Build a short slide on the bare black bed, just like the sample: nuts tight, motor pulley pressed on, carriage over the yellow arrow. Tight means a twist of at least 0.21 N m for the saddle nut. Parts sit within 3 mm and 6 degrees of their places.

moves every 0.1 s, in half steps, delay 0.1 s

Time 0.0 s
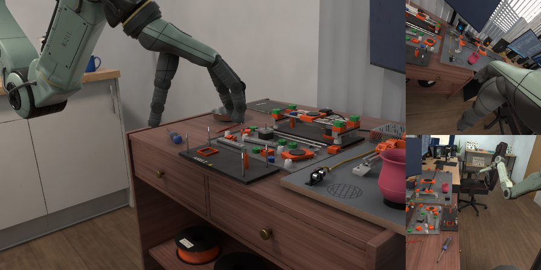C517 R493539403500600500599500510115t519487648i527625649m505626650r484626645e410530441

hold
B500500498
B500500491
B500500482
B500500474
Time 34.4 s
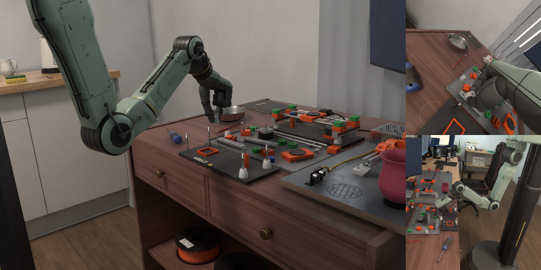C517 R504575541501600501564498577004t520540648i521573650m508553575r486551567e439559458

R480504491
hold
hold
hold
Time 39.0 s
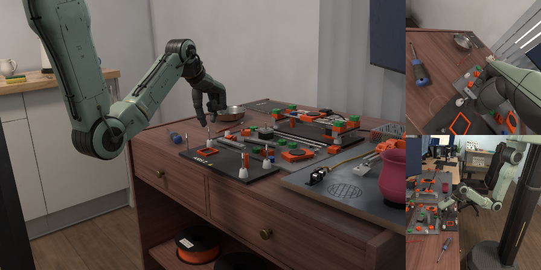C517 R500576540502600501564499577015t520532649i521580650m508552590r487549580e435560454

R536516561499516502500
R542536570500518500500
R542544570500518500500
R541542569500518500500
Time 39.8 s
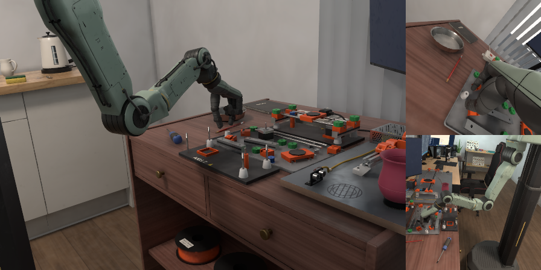C517 R515588566499600499580501560016t520532649i521581650m508552590r487549580e448554475

R506508509
hold
R500500500
hold
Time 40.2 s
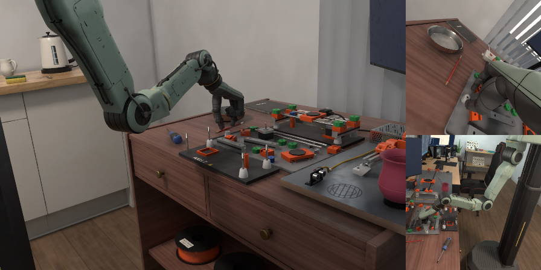C517 R517589568500600500581501559016t520531649i521581650m508552590r487549580e449553477

R500502500
R500518500
R500532500t500502500i500498500
R500534500t500504499i500495499m500500499r500500499
R500528500t500502500i500498500r500499500
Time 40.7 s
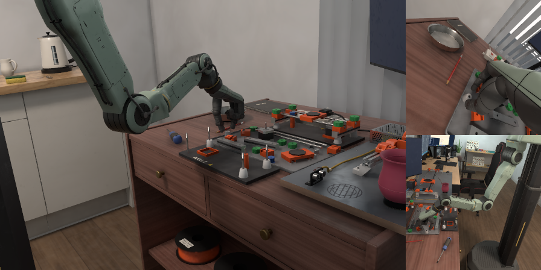C517 R517593568500600500581501559015t520532649i521580650m508552590r487549580e448553477

R500516500r500499500
Rr500500501
hold
Rt500501500i500497500
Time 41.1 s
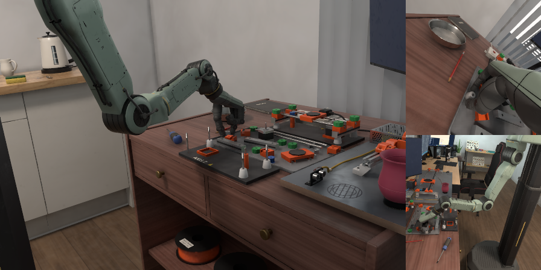C517 R517597568500600500581500559013t520534649i521578650m508552589r487548580e448553476

Rt500505500i501494500
hold
Rt500505500i501494500
Rt500501499i500498499r500500499
Rt500506498i500492497m500500499r500500498
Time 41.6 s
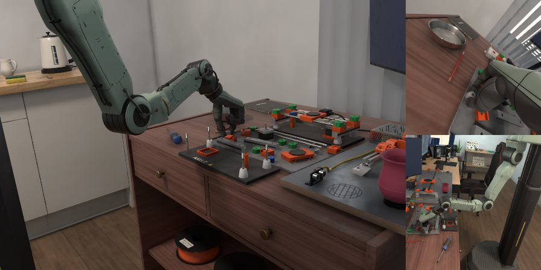C517 R517597568500600500581500559007t520537649i522574651m508552589r487548580e448553476

Rt501513496i502487495m500500496r500500496
Rt501517495i502484495
Rm500500496r500500496
Rm500500496r500500497
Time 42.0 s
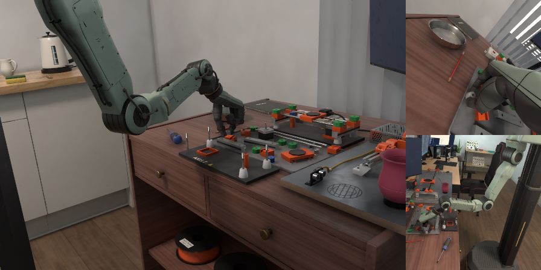C517 R517597568500600500581500559005t520538648i521572650m508552586r487548577e448553476

Rm500500496r500500497
Rm500500496r500500497
Rm500500496r500501497
R500496500
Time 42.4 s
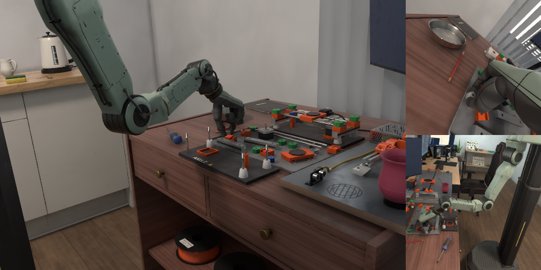C517 R517597568500600500581500559005t519538648i521572650m508552582r487548573e448553476

R500480500m500500497r500501497
R500460500m500501497r500501497
R500444500
R496438495500502500500
